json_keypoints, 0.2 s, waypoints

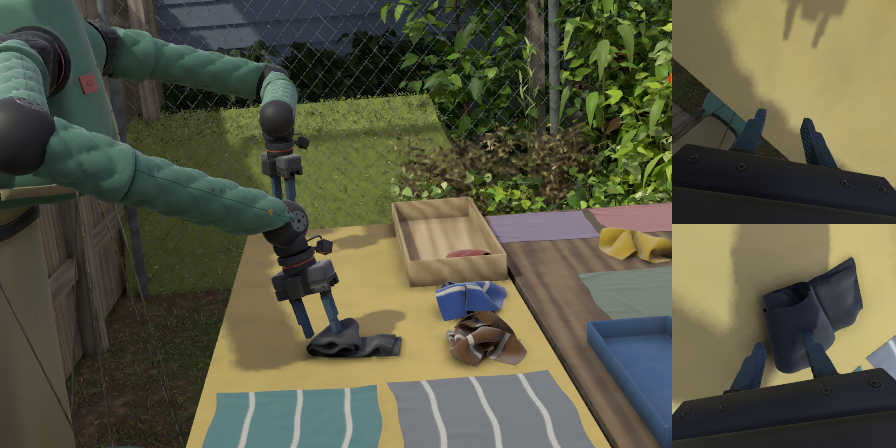R 677 -507 42, 26 -9 -96, 90 -33 27, 48. L 562 60 144, 0 0 -100, 63 -77 0, 45. Base. Camera 820 -2072 679, -6 96 -27, 100 4 -8
{"right": {"points": [646.4, -495.5, 157.3, 646.4, -495.2, 32.5, 707.9, -517.8, 51.0]}, "left": {"points": [562.3, 59.9, 263.6, 582.8, 34.9, 143.5, 541.3, 85.4, 143.7]}, "base": [0.0, 0.0, 0.000]}

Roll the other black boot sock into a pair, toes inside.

{"right": {"points": [648.5, -496.9, 144.3, 648.4, -496.4, 19.6, 709.9, -519.1, 38.0]}, "left": {"points": [562.2, 59.8, 263.8, 582.7, 34.8, 143.7, 541.3, 85.2, 143.8]}}
